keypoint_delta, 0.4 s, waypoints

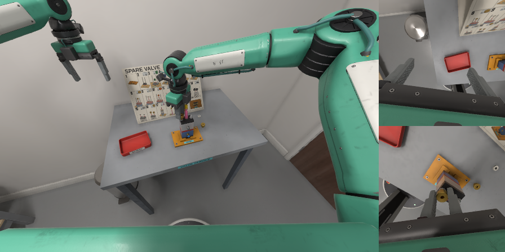R -40 364 422, 0 100 0, 45 0 89, 23. L -384 227 484, 0 100 0, 100 0 1, 110. Camera 529, 0 72 69, 100 0 0

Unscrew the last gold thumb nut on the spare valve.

R500500495536500506464500496 L500500500500500500500500500
